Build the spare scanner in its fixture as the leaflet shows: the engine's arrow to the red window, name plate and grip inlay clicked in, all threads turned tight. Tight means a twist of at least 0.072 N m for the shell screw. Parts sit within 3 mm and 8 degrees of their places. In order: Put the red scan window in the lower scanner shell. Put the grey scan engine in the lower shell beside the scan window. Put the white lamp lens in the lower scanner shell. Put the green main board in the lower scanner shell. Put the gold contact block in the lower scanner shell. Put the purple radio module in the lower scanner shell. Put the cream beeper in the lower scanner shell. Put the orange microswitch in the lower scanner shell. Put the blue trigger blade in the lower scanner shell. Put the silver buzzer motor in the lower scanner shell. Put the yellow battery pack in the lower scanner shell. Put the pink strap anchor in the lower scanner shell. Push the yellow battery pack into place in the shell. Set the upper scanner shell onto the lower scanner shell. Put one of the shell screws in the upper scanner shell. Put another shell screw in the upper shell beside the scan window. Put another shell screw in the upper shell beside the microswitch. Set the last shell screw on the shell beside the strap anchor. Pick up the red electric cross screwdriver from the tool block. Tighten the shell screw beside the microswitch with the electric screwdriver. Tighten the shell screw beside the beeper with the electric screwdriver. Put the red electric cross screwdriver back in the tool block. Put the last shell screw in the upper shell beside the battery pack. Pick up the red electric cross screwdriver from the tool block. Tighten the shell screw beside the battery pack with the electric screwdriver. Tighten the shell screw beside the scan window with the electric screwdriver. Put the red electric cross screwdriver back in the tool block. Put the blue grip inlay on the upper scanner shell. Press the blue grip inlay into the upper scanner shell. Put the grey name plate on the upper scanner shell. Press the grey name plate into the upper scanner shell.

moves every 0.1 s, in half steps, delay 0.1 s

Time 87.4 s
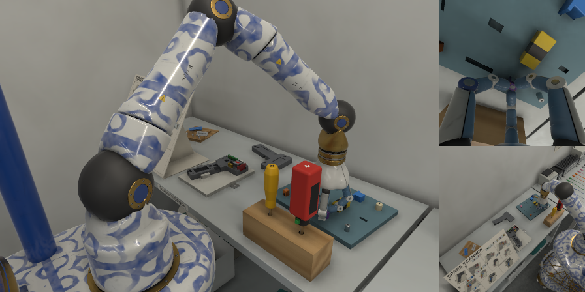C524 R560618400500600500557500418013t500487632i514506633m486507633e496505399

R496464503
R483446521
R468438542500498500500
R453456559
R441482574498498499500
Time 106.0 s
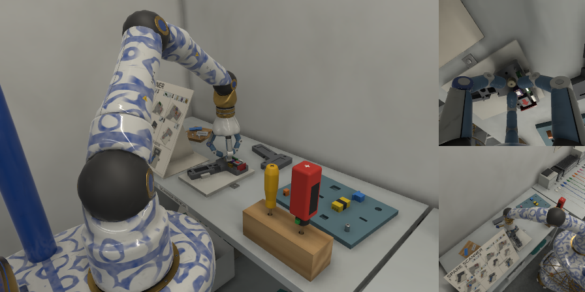C524 R502613475500600500594500466023t500480633i517509633m483510633e460510417

R538468454498502499500
R558480433498504499500
R565492423500504500500
R569498420500504500500
R569500420498504499500
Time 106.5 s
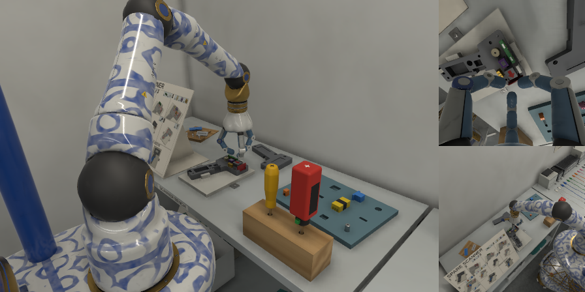C524 R514607459500600501593500464023t500480633i517509633m483510633e467502409

R569502420498504499500
R566502421500506500500
R566500421
R568500422498504499500e533494483
R562510428498504499500e531502491
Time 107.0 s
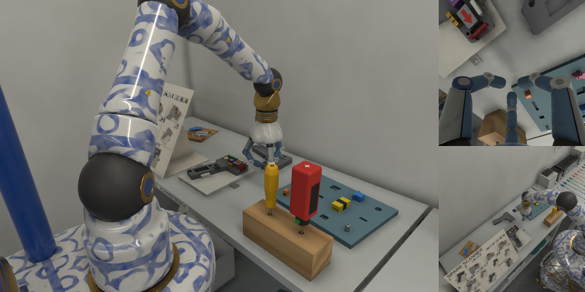C524 R531607440500600501592500460023t500480633i517509633m483510633e475498403

R549526442498504499500
R529534463
R512532486
R502522496
R500510500
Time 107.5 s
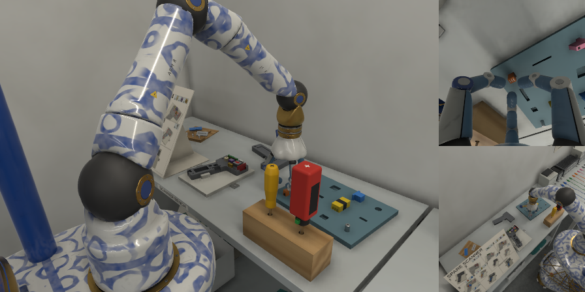C524 R542614427500600499591500458023t500480633i517509633m483510633e483501403

hold
hold
hold
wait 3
R501506498
R501514498502502501500
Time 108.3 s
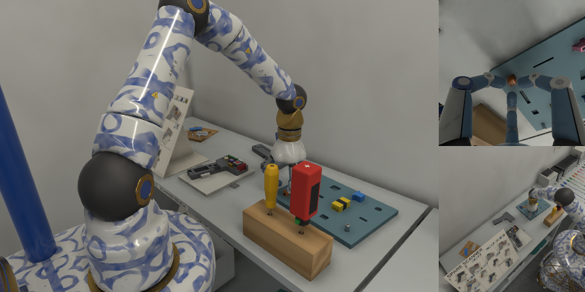C524 R542615427500600499591499458023t500480633i517509633m483510633e483501403

R503516499
R501512498
R500506500
hold
hold
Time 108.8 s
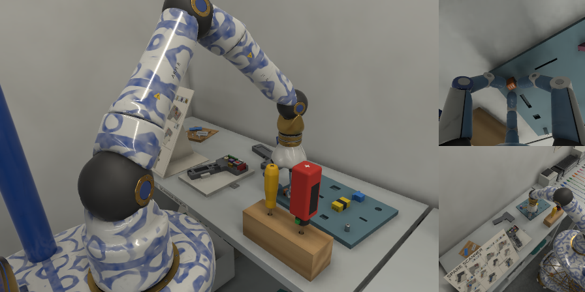C524 R542618426500600500590500457023t500480633i517509633m483510633e485502404

hold
Rt500506500i496498500m504497500
hold
Ri496498500m505497500
Rt500504500i495498500m505498500
Rt500504500i496498500m505498500
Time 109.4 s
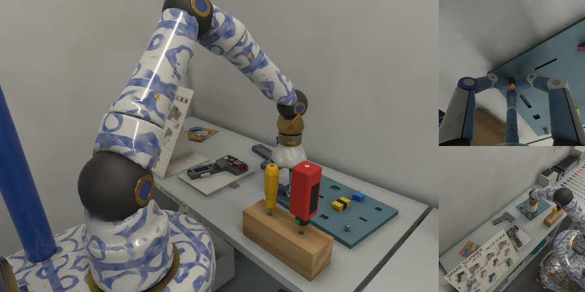C524 R542618426500600500590500457013t500486633i513508633m487507633e485502404

Rt500499500i496497500m500500499
Ri496497500m500500499
Rt500503498i498499498m503498497
Rt500505498i497498497m506496497
Rt500506497m507496496
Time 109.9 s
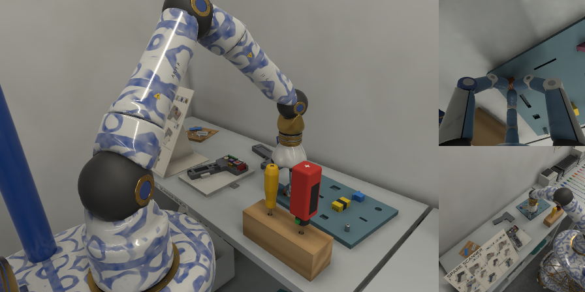C524 R542618426500600500590500457010t500486633i510506632m488508633e485502404

R500492500t500505498m506496497
R500474500t500505497i496498497m506496496
R489454508m506495496
R471438522500502500500
R454444540500506500500m507495495
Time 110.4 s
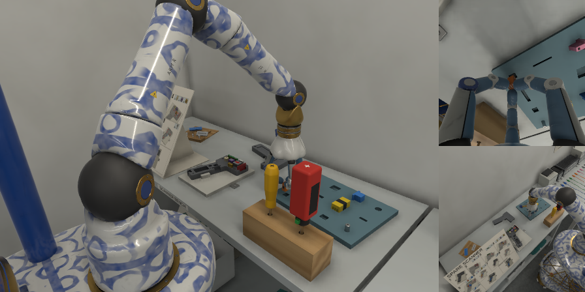C524 R539609429500600501590500456010t500486634i510506632m488507634e480498401

R435468555498506499500t500506496i495497497
R424486563497506501500
R422494564499506502500
R422494564500506500500
R422494562500506500500
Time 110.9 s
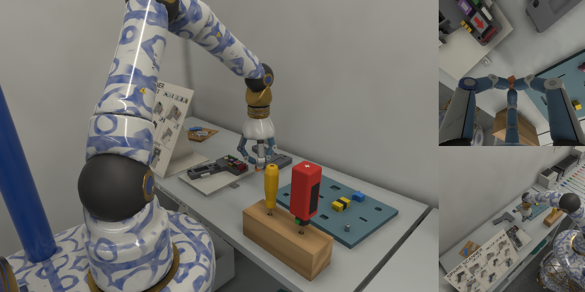C524 R520604445501600500587499451010t500486634i510506633m488508634e467496403

R422494564500506500500
R422494564501506503500e455512518
R422494564501506503500
R424498563500506500500
R437510551500506500500
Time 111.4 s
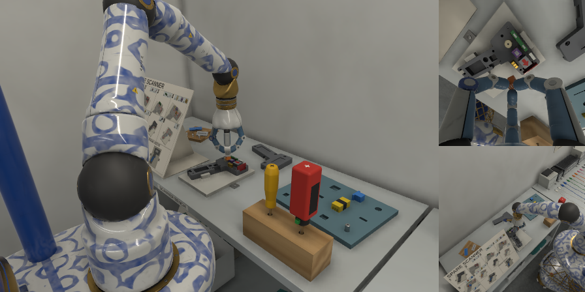C524 R501603461500600500584500446010t500486634i510506633m488508634e457499406

R457530532
R478538518502502501500
R492534507
R500522500
hold
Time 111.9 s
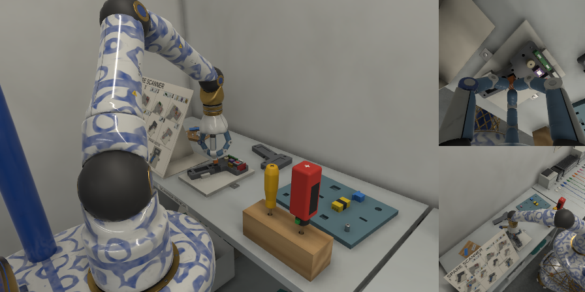C524 R493611468500600500583500444010t500486634i510506633m488508634e453504412

hold
hold
R500500500
hold
hold
Ri495498497m508495494
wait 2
R498500499499498497500
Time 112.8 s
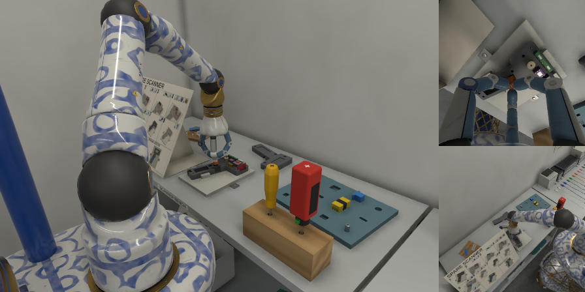C524 R493611468500600500583500444010t500486634i510506633m488508634e453504412

R497502501500496496500
R498504499
R501504498
R501504498
R499504497
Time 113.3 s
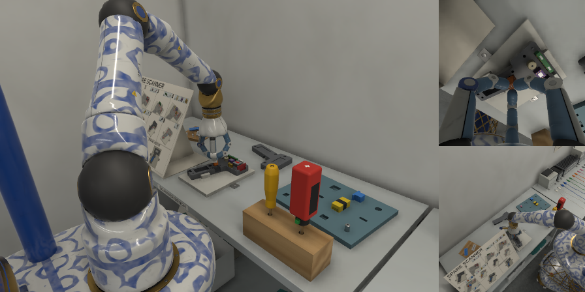C524 R492612468502600500584498446010t500486634i510506633m488508634e452504412

R501504498
R500504500
R500504500
hold
hold
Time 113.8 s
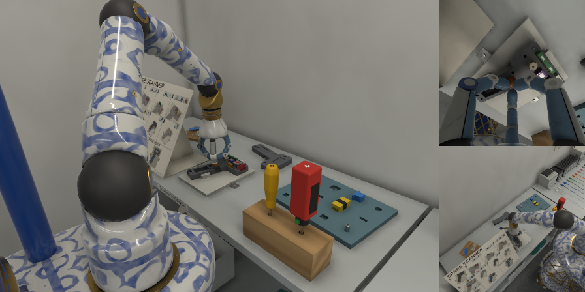C524 R492613467502600500584498446010t500486634i510506633m488508634e452505412

hold
R500504500
R500508500
R500510500
R500510500
hold
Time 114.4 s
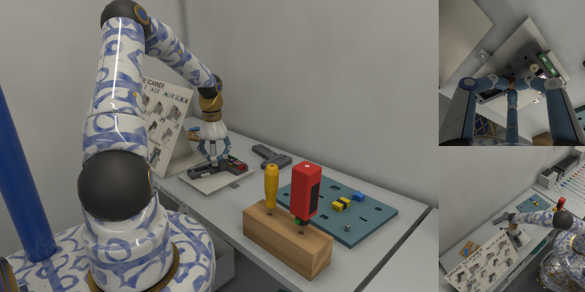C524 R492615468502600500584498446010t500486634i510506633m488508634e452506413

R500502500
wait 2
Rt500503498i498499499m504497497
Rt500500499i499500500m501500500
Rt500499500i501501500m499501500
Rt500498500i502501500m498501500
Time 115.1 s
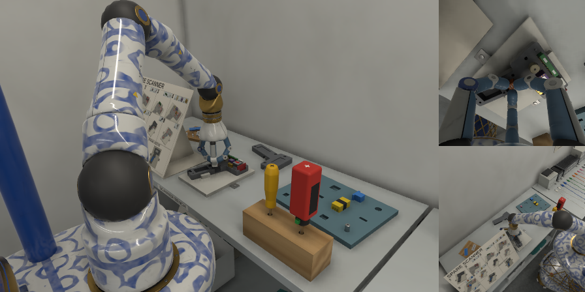C524 R492615468502600500584498446010t500486633i510506633m488508634e452506413

Rt500497500i503501500m497502500
Rt500494500i506504500m494503500
Rt500491499i509505499m492504499
hold
Ri506503500
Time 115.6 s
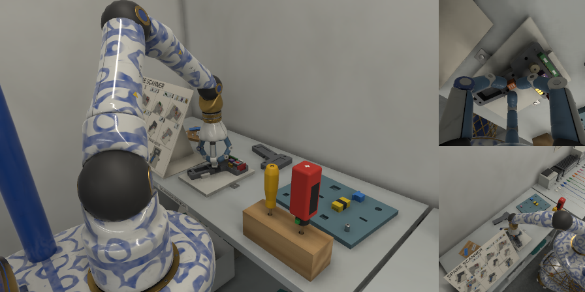C524 R492615468502600500584498446026t500478633i517510632m482511633e452506413

hold
Rm499500500
hold
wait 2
R501490498
R501472498
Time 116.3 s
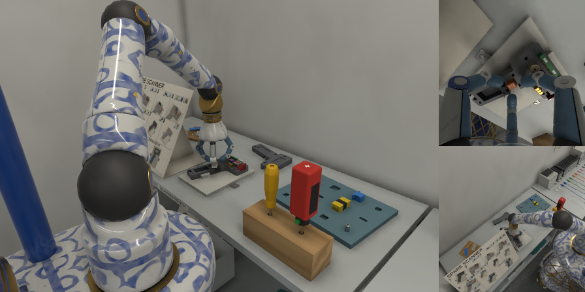C524 R492615468502600500584498446033t500476632i521512632m479512633e452506413

R521462490500502500500
R553468475500506500500
R578480460500508500500
R590490453500510500500
R596496451500512500500
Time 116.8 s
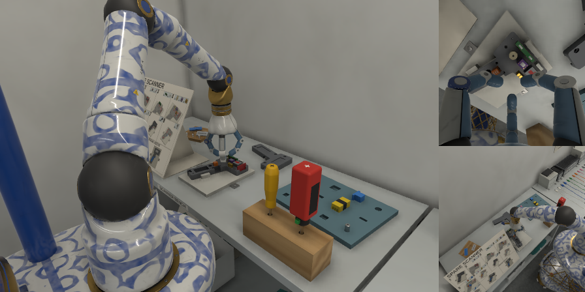C524 R502608463502600500582498443033t500476632i521512632m479512633e456502410

R595500453500512500500
R596500451500510500500
R596500451500510500500e548512502
R593500452500512500500
R593498452500512500500
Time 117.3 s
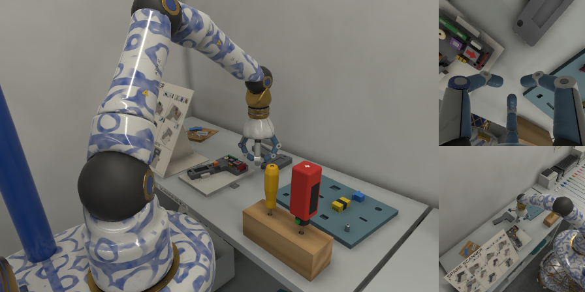C524 R530608448501600500575499434033t500476632i521512632m479512633e473503409

R596498451500510500500
R593500452500510500500
R592500454500512500500
R593500452500512500500
R596500451500510500500
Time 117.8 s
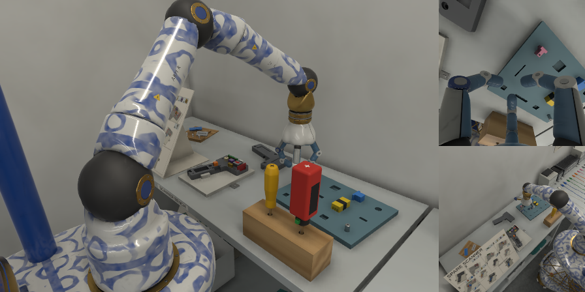C524 R553607436501600500568499427033t500476632i521512632m479512633e486507408

R596498451500510500500
R594498450501510498500
R591500451503512499500
R581510458502510501500
R566526466500508500500
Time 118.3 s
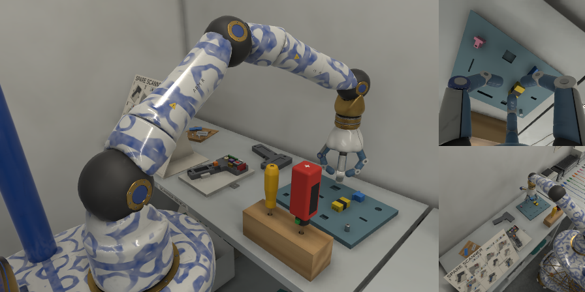C524 R579607422500600500560500420033t500476632i521512632m479512633e505517403

R542534478
R518532491501502498500
R503522499
hold
R498502499
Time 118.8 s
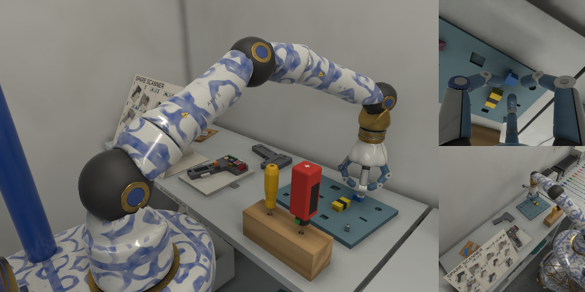C524 R588615417499600500557500418033t500476632i521512632m479512633e514525401

hold
hold
hold
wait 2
R500506500
R499514502
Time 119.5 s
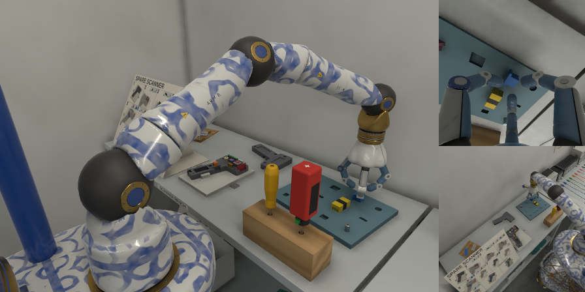C524 R588615417500600500557500418033t500476632i521512632m479512633e514525401

R499516502
R500512500500502500500
R500506500
R500502500
hold
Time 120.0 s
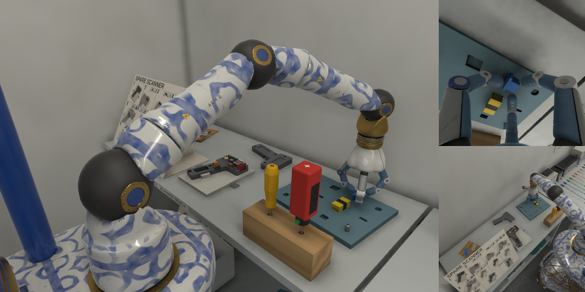C524 R588618417500600500556500417033t500476632i521512632m479512633e514527401

hold
Rt500503500i498499500m502498500
Rt500505500i496498500m504497500
Rt500505500
Rt500504500i496498500m505498500
Rt500503500i496498500m505498500
Rt500503500i496498500m505498500
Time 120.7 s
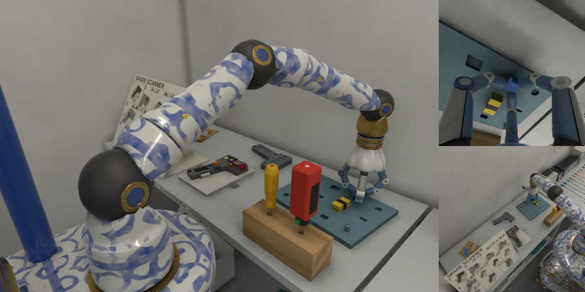C524 R588618417500600500556500417023t500481633i517510633m483509633e514527401

Rt500503500i500499500m501500500
Rt500504500i500500499
Rt500500499i497498498m504498497
Rt500501498i494497497m507496496
R501498498t500501498i492496496m508495495
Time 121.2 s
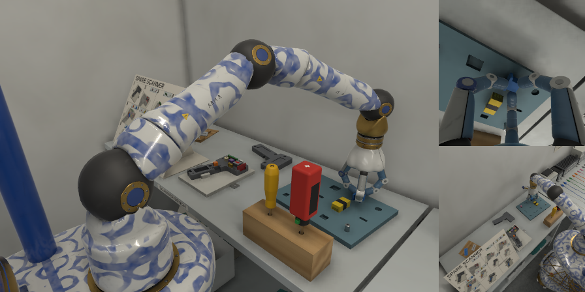C524 R588618417500600500556500417020t500484632i517509633m484509634e514526401

R500480500t500502498
R495460502t500501499i495499498m506498497
R474444512e467464508
R450438524500502500500m507499497
R424458536i494499497
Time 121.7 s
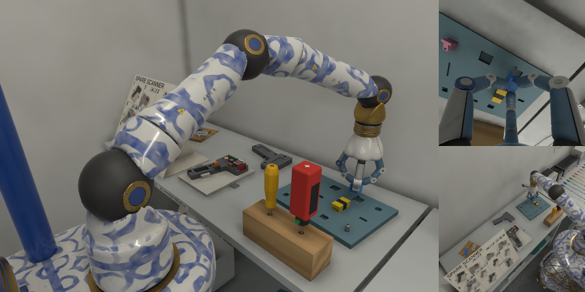C524 R585609419500600500556500417019t500483632i516508633m484507633e511522401

R410482542500504500500t500502499m508499496
R404494546497504501500i493499496
R402496545497504501500i492499496m508498495
R402496545499504502500
R402496545499504502500
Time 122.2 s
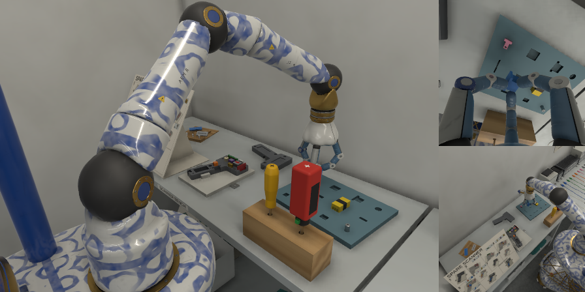C524 R560605431501600500553500415019t500484631i517508633m484508633e492509406

R404496546499504502500t500501500i494499497m507499496
R406496545499504502500i493499497e435482510
R404496544499504502500e434486507
R402496545499504502500
R403496543499506502500t500499500i494500497m506499497
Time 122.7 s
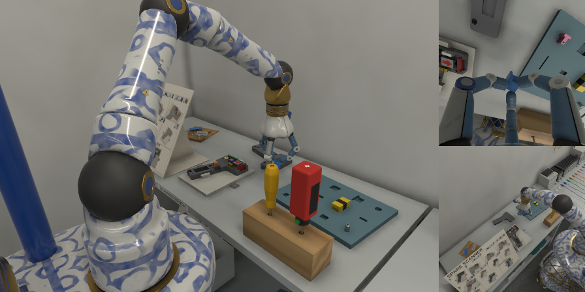C524 R531604445501600500549500413019t500484632i517508633m484508633e470502408

R404494544
R404496544499504502500t500500499i496499498m505499498
R404496546499504502500t500501500
R404496544500504500500i495498497m506499497
R410500542500504500500i496499497m505499497
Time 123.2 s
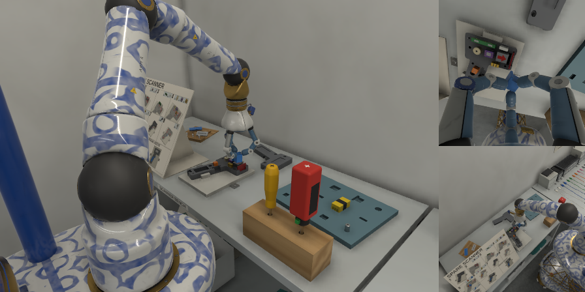C524 R507602456500600500546500411019t500484632i517508633m484507634e457500408

R431520531t500501499i495499497
R457538519499502502500m506498497
R482538509
R494530504
R500516500
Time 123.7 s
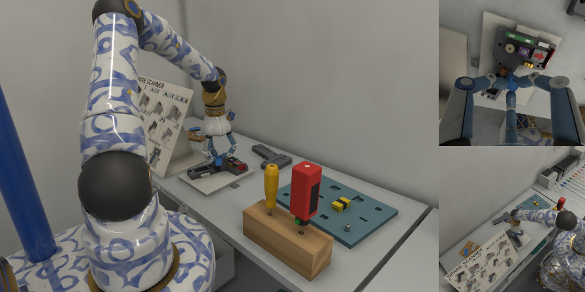C524 R494609463500600500544500410019t500484632i517508633m484507633e449503410

hold
R501500498
hold
hold
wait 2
R498500499505500498500
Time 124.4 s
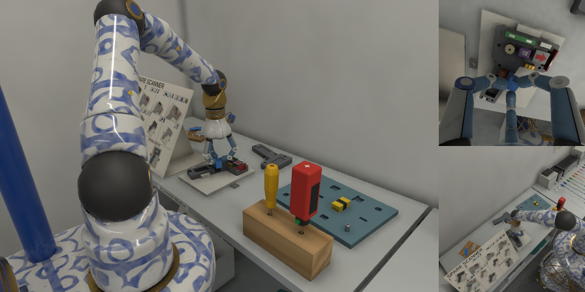C524 R494611463500600500544500410019t500484632i517508633m484507633e450504411

R499500497509502495500
R499500497510502494500e483490489
R498500499510502494500
R498500499510502494500
R499500497508502493500
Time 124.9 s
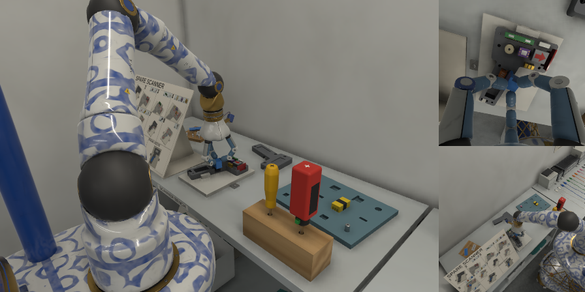C524 R494611463504600508543505410019t500484632i517508633m484507633e447501408

R499502497504500496500t500502499
R498504499503500499500m506499497
R498504499
R498504499
R500506500
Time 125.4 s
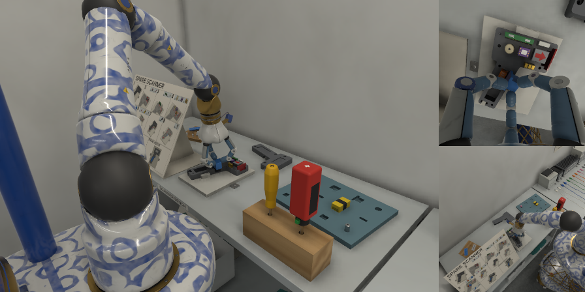C524 R494612462507599511542507410019t500484632i517508633m484507633e446500407

R500506500t500501499
hold
Ri494499497m506498496
Ri494499498
hold
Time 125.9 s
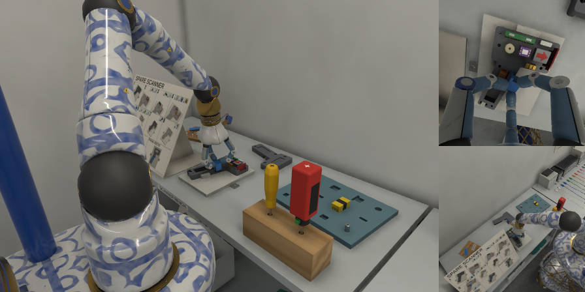C524 R493613462507599511542507410019t500484631i517508633m484508633e446500408

hold
R500496500i494499497m506499497
R500492500
R500490500
R500492500
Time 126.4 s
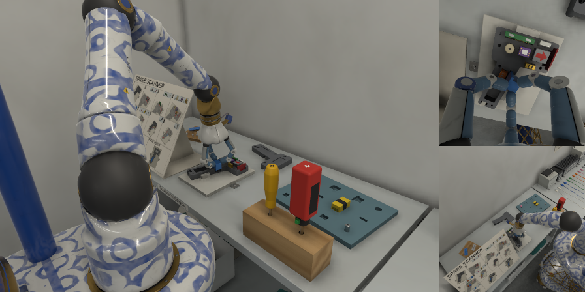C524 R493612462507599511542507410019t500484631i517508634m484507633e446500407

R500494500
hold
hold
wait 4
R500502500500498500500i493499496
R502504501499498497500
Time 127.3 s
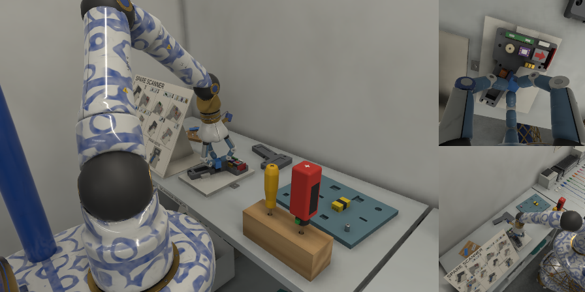C524 R493611462507599511542507410019t500484631i517508634m484507633e446500407

R502504501499498497500
R500502500501496498500
R500504500
R498504499
R499504497
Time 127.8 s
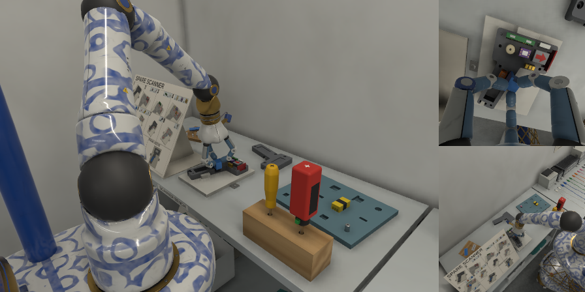C524 R494612462508599511545507411019t500484631i517509633m484507633e446500407

R499504497
R498506499
R500506500
Rm506500497
hold
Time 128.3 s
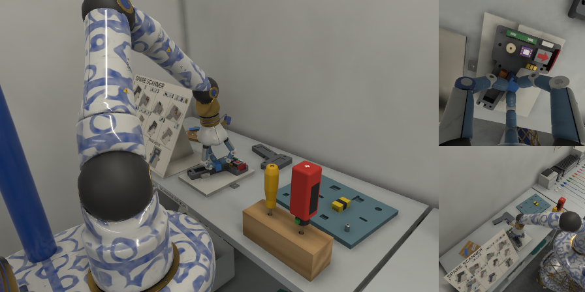C524 R493613462508599511545507411019t500484631i517509633m484507633e446501408

R500500500
hold
Rt500500501
R500502500
R500504500
R500506500
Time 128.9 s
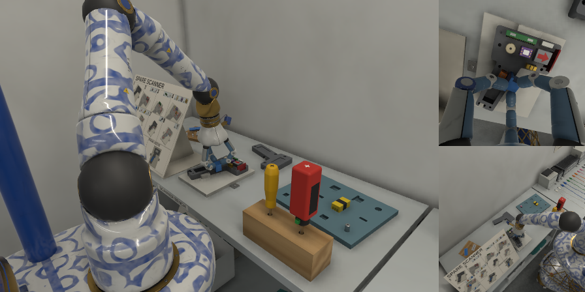C524 R493614462508599511545507411019t500484631i517509633m484507633e446501408

R501506498
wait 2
Ri492499496m507500497
Rt500501499m508499496
Ri494499497m506499497
Rt500501500i498500499m502500499
Rt500499500i501500500m499500500
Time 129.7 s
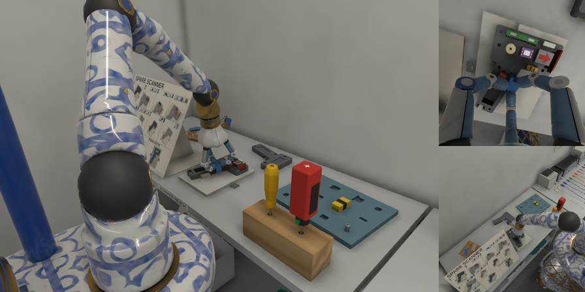C524 R493615462508599511545507411019t500484631i517508633m484507633e447501408

Rt500498500i501501500m499501500
Rt500497500i502502500m498502500
Rt500497500i503502500m497502500
Rt500495501i504502500m495503500
Ri502502500m497503500
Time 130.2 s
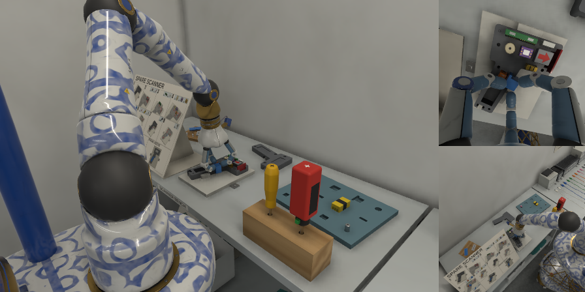C524 R494615462508599511545507411025t500481632i519510633m482509633e447501408

Rt500496501
hold
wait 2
R500496500
R500482500
R504466496
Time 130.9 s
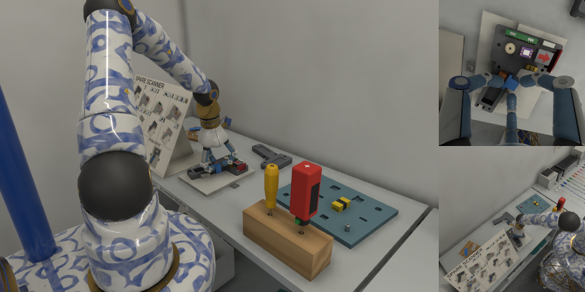C524 R493615462508599511545507411031t500476632i521512633m479511633e446501408

R529464474498500499500
R554472449497498501500
R568484435496496503500
R573494429496496503500
R575500430495496502500
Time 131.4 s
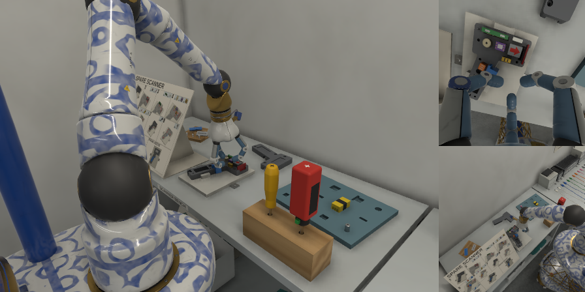C524 R505607450507599510547506412031t500476633i521512633m479511633e455494401

R575500430495496502500
R576498428497496501500
R575498430497496501500
R573500429496496500500
R575500430495496502500
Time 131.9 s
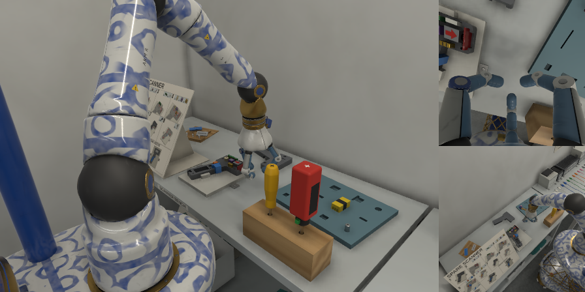C524 R525607430505600507550504413031t500476633i521512633m479511633e469492398

R575498430496496503500
R574500427497496501500
R574500427497496501500e549512495
R575500430497496501500
R575500430496496500500
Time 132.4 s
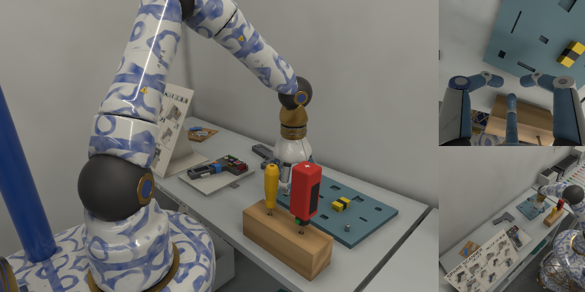C524 R545607411502600504553502415031t500476633i521512633m479511633e483495395

R576498428495496502500
R573500429496496503500
R569504432497496501500
R560518443
R543530459498498499500
